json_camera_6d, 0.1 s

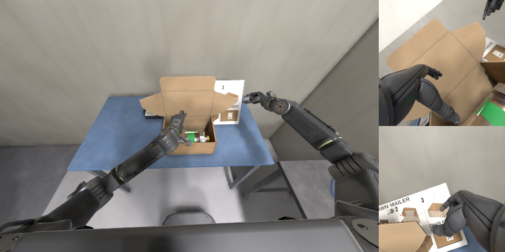R 307 -148 690, -76 3 65, 45 -70 56, 23, tips 12 15 105, 13 63 105, 5 36 63, -8 34 56, -17 33 50. L -35 -15 659, 12 11 99, -17 98 -9, 81, tips 13 11 103, 20 -89 104, 5 -90 105, -9 -34 62, -19 -32 60. Base. Head -2 51. Camera 714, 0 -62 -78
{"right": {"position": [0.307, -0.148, 0.690], "rotation": [-0.471, -0.713, -0.519, 0.446, -0.700, 0.558], "gripper": 0.023, "thumb": [0.012, 0.015, 0.105], "index": [0.013, 0.063, 0.105], "middle": [0.005, 0.036, 0.063], "ring": [-0.008, 0.034, 0.056], "little": [-0.017, 0.033, 0.050]}, "left": {"position": [-0.035, -0.015, 0.659], "rotation": [0.979, 0.158, -0.132, -0.170, 0.982, -0.086], "gripper": 0.081, "thumb": [0.013, 0.011, 0.103], "index": [0.020, -0.089, 0.104], "middle": [0.005, -0.090, 0.105], "ring": [-0.009, -0.034, 0.062], "little": [-0.019, -0.032, 0.060]}, "base": [0.000, 0.000, 0.000], "head": [-0.036, 0.895]}

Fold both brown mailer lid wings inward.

{"right": {"position": [0.307, -0.148, 0.690], "rotation": [-0.471, -0.714, -0.519, 0.446, -0.700, 0.558], "gripper": 0.023, "thumb": [0.012, 0.015, 0.105], "index": [0.013, 0.063, 0.105], "middle": [0.005, 0.036, 0.063], "ring": [-0.008, 0.034, 0.056], "little": [-0.018, 0.033, 0.049]}, "left": {"position": [-0.035, -0.015, 0.659], "rotation": [0.979, 0.158, -0.132, -0.170, 0.982, -0.086], "gripper": 0.081, "thumb": [0.013, 0.011, 0.104], "index": [0.020, -0.090, 0.104], "middle": [0.005, -0.090, 0.105], "ring": [-0.009, -0.033, 0.056], "little": [-0.018, -0.033, 0.052]}, "base": [0.000, 0.000, 0.000], "head": [-0.034, 0.894]}
